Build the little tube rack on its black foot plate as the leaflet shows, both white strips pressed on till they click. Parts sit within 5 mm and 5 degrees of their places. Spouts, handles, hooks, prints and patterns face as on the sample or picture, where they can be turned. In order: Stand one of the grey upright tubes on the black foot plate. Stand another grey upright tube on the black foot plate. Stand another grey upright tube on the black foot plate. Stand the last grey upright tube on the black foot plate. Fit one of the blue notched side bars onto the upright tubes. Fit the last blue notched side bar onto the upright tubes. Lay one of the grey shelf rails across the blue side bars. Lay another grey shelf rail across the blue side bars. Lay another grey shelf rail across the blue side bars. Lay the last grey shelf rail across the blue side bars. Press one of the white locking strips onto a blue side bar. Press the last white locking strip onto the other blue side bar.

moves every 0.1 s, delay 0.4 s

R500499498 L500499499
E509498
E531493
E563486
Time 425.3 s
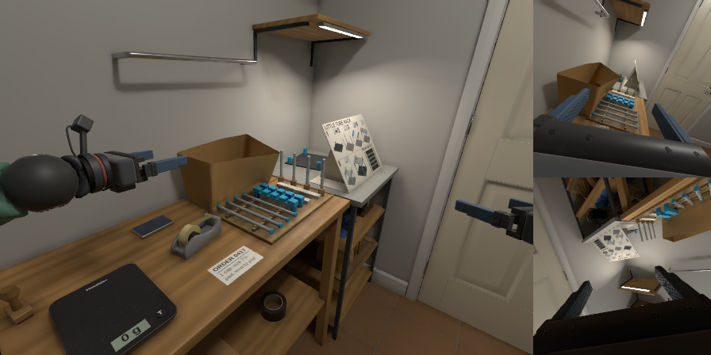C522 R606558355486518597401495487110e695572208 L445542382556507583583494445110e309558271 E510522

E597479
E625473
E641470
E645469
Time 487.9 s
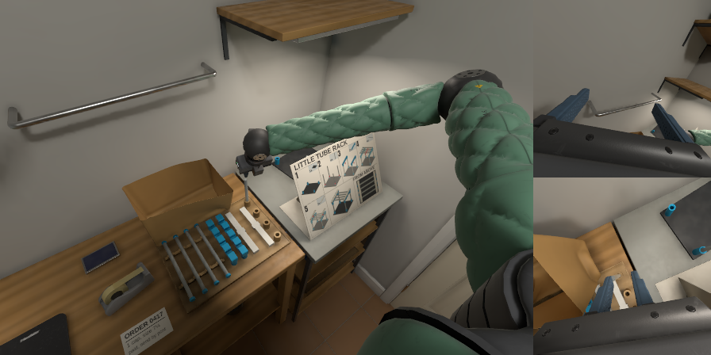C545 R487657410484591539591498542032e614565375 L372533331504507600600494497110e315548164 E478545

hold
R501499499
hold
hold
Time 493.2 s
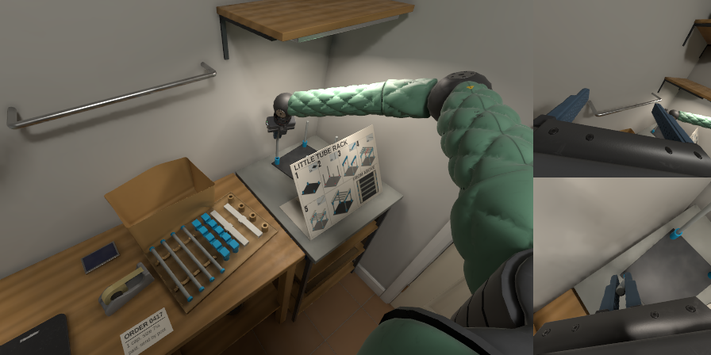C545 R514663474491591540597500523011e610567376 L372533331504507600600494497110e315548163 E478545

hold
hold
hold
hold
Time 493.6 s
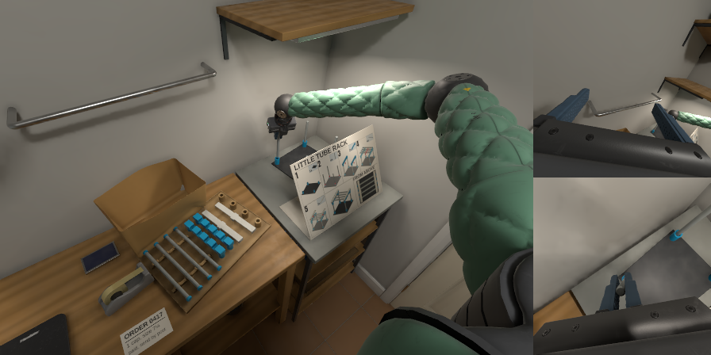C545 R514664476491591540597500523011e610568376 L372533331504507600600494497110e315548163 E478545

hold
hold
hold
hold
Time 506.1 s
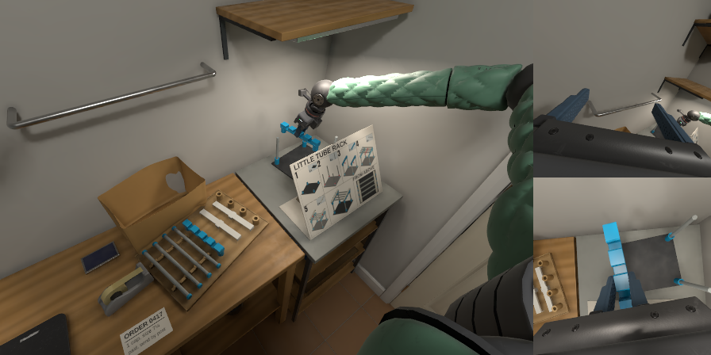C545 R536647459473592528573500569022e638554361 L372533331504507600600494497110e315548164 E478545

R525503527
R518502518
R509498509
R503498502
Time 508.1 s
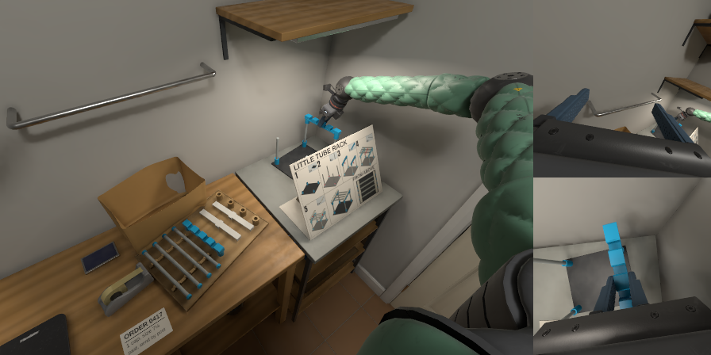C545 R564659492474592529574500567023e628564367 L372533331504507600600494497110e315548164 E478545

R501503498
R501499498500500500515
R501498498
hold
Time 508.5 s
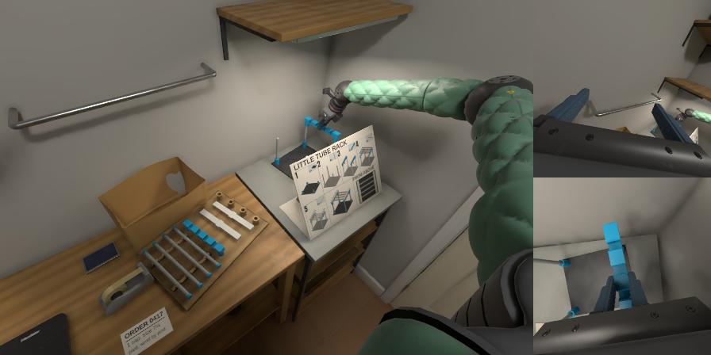C545 R565662493474592529574500567022e627566368 L372533331504507600600494497110e315549165 E478545

hold
R500495497
R500489497
R499483498
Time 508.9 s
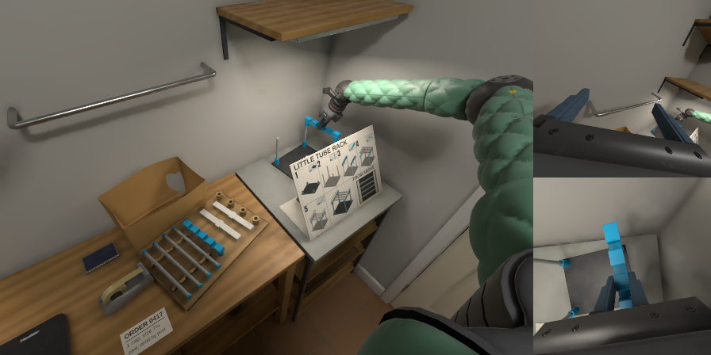C545 R565662492474592529574500567032e627565367 L372533331504507600600494497110e314549164 E478545

R497479497
R493478493
R482482482499499499500e499489501
R470489471499498499500e499489501
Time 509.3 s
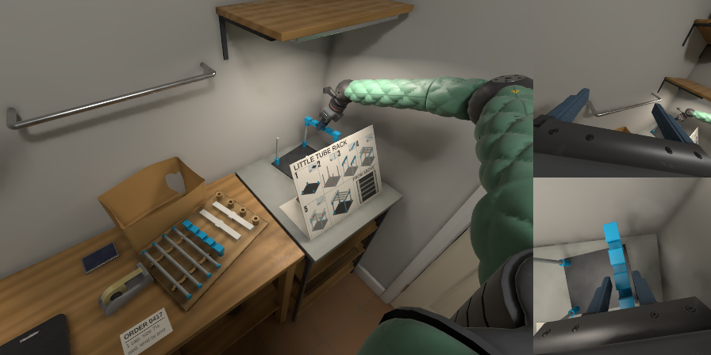C545 R565660491474592529574500567037e628564366 L372533331504507600600494497110e315548163 E478545

R462494464499498499500e498494502
R460499462499498499500e496498503
R459501461499498499500e493496505
R459501461498498499500
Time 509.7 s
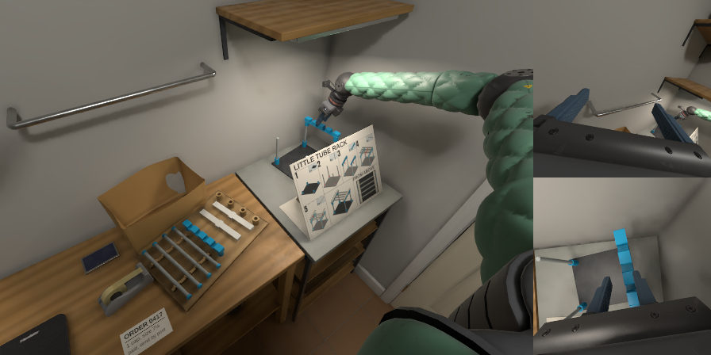C545 R561653488474592528574500567037e630560365 L372533331504507600600494497110e314548164 E478545

R459500461498498499500
R460501462499498499500
R460501462499498499500e485498510
R459501460499497499500e483497511
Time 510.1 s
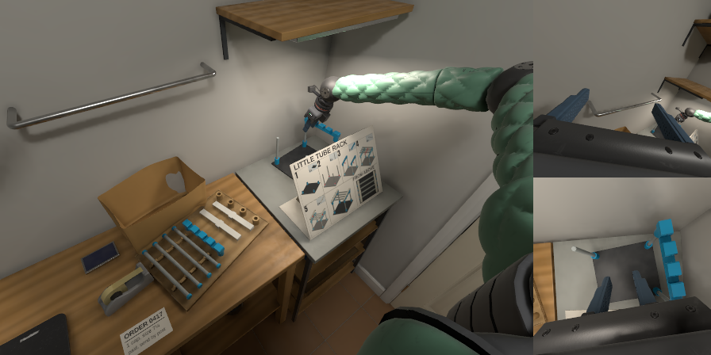C545 R544652473475593527572499569037e632557364 L372533331504507600600494497110e315548164 E478545

R459500461499497499500e482499511
R459500461498498499500e479499513
R459501462498498499500
R460501462498497499500
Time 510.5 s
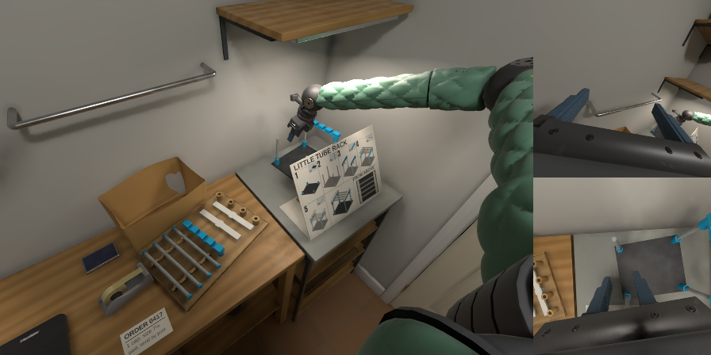C545 R527653457476594524570499571037e630555366 L372533331504507600600494497110e315548164 E478545

R459501462498496499500e474501514
R461501462498497498500e471499515
R463504460499497498500e471503514
R465509457499497499500e472506513
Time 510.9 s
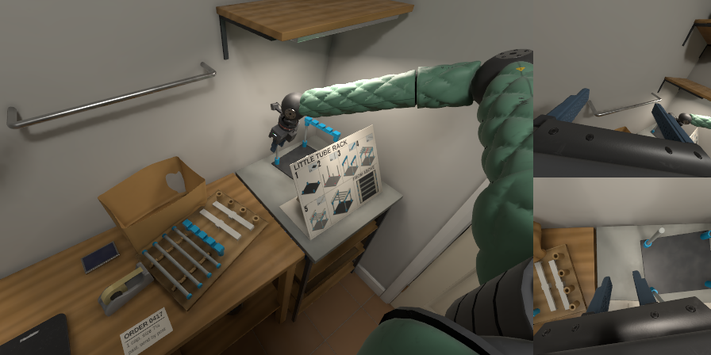C545 R509653441477595522568499574037e624553370 L372533331504507600600494497110e315548164 E478545

R469513458499498499500e472508512
R469515456e470512512
R470517455499499500500e471513511
R473519456e471515510
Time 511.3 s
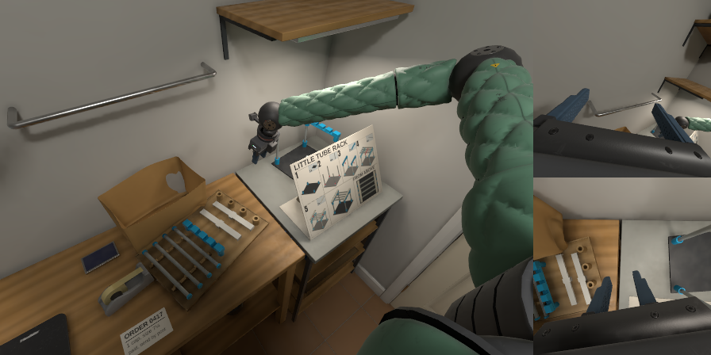C545 R492655425479596519564499577037e614554375 L372533331504507600600494497110e315548164 E478545

R474519456e468515510
R474520454
R475520456
R475520456499499500500
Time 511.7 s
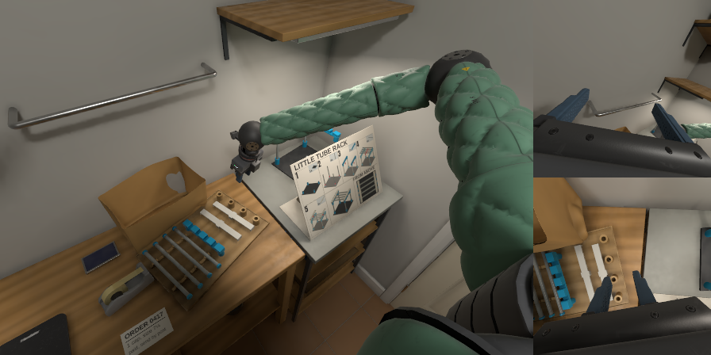C545 R478662407479596517563499578037e604557379 L372533331504507600600494497110e315548164 E478545

R475522454e463523506
R476520456e463521505
R478518460e465522503
R481517464e469521502
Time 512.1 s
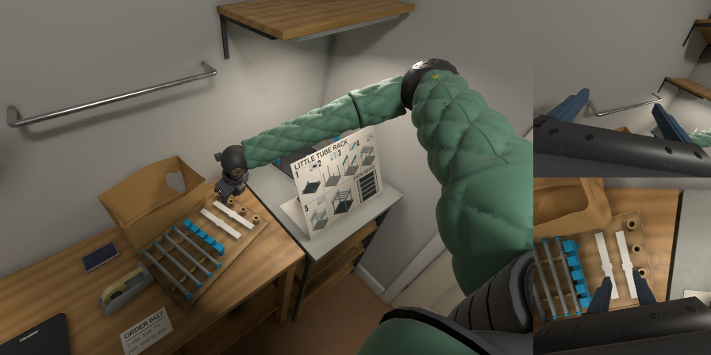C545 R468669391479596517562500578037e593563383 L372532331504507600600494497110e315548165 E478545

R487511476
R493507484
R497502493
hold
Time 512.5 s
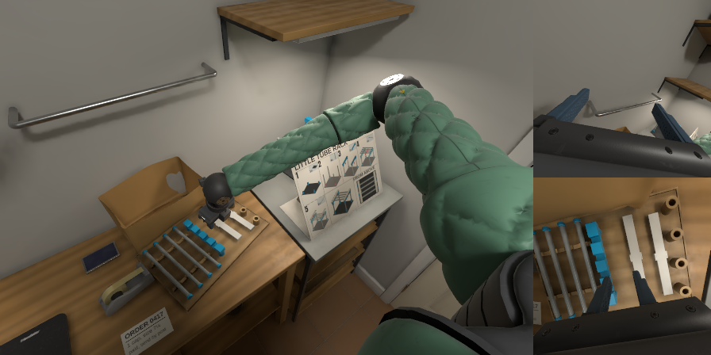C545 R456680370480597516562500579037e579573385 L372533331503507600600494497110e315549165 E478545

hold
hold
R498501502
R494504504
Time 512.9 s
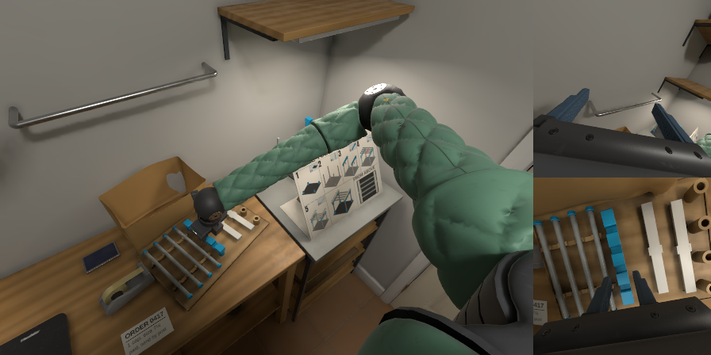C545 R452684363480597516562500579037e574578385 L372533331504507600600494497110e316549165 E478545

R490509508500499500500
R488512509
R489516508
R493516505
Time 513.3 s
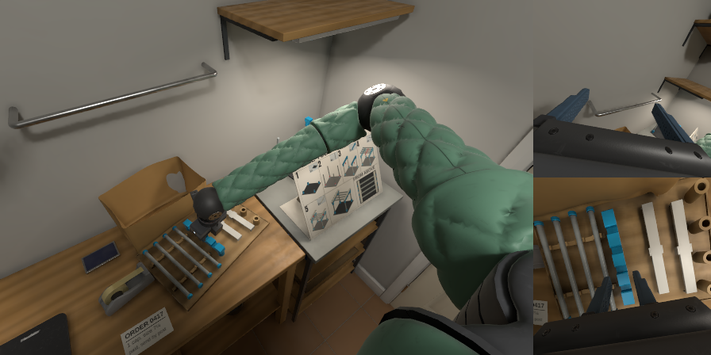C545 R451684363479597516562500579037e573578385 L372533331504507600600494497110e315549165 E478545

R497512503e489508499
R499508501e490503500
R500504500e493503500
hold
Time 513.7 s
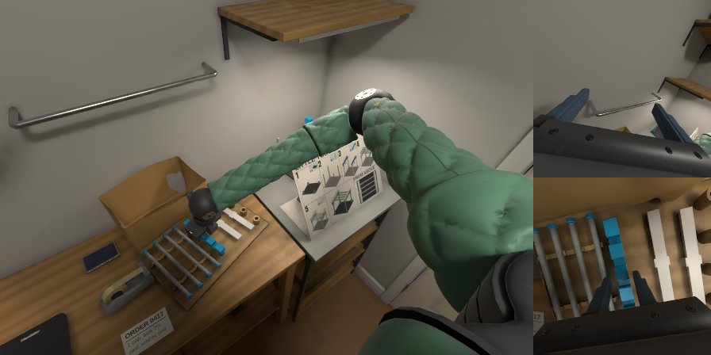C545 R446690367480597515561500579037e568581385 L372533331503507600600494497110e315549165 E478545

hold
R502498499501500500463
hold
R501499499
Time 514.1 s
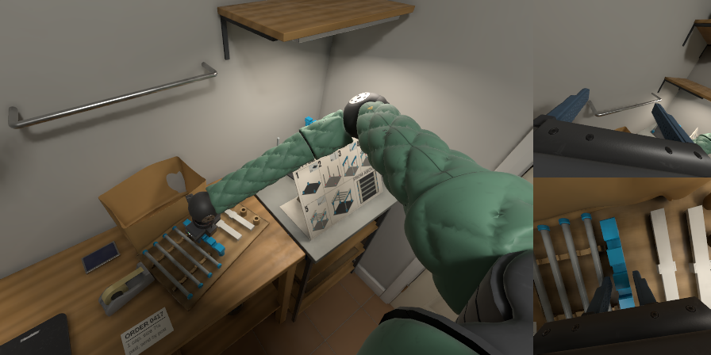C545 R445694368479597516561500579037e566583385 L373533331504507600600494497110e315549165 E478545

hold
hold
hold
R502498499
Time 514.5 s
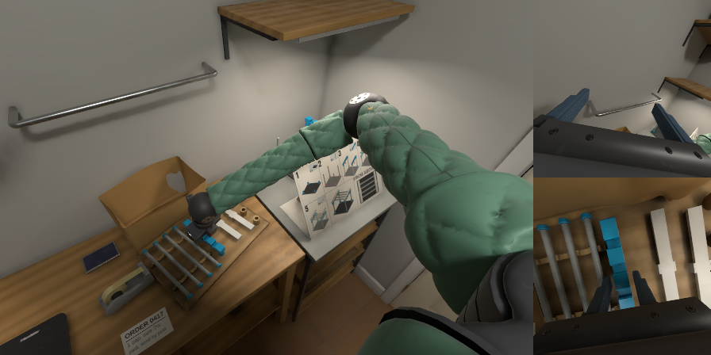C545 R445694368479596516561500579037e566583385 L372533331504507600600494497110e315549165 E478545

R505493498
R509485498
R516473499
R523464502e522477502
R529462512500501500500e530473501
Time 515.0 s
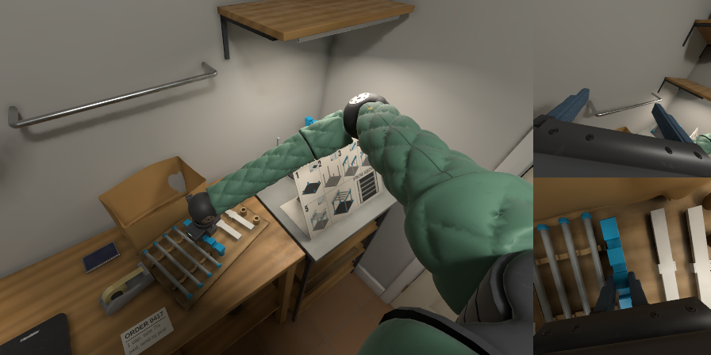C545 R445694368479596516561500579022e566583385 L372533331504507600600494497110e315549165 E478545

R534465524499502500500e535474498
R536471532499502500500e537476496
R535474536500502500500e534477495
R533478537500503500500e531481494
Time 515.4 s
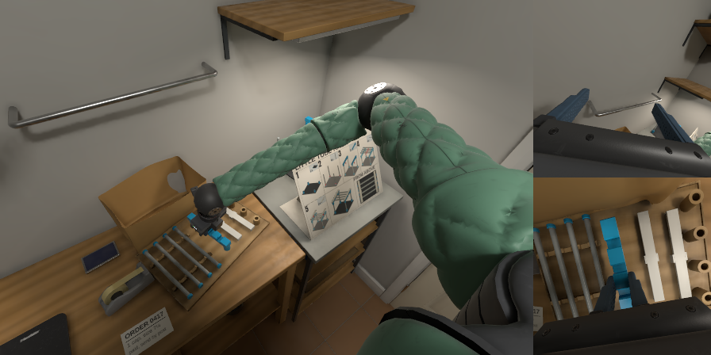C545 R452682368479596517561500579022e574577385 L373533331504507600600494497110e316549165 E478545

R533478538500503500500e529482493
R534477540500503500500
R533479539500503500500
R533479540500504500500
